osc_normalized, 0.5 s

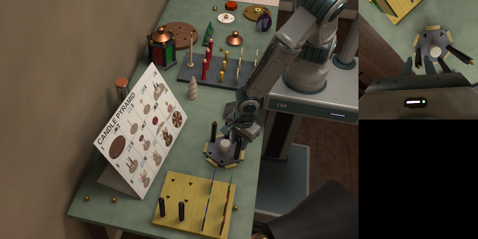R 351 -196 112, 0 0 -100, -50 -87 0, 32. Base. Camera 1154 -212 1145, -63 -16 -76, -24 97 0

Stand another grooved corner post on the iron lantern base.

[0.237, -0.113, 0.322, 0.000, 0.000, 0.000, 0.42, 0.000, 0.000, 0.000]
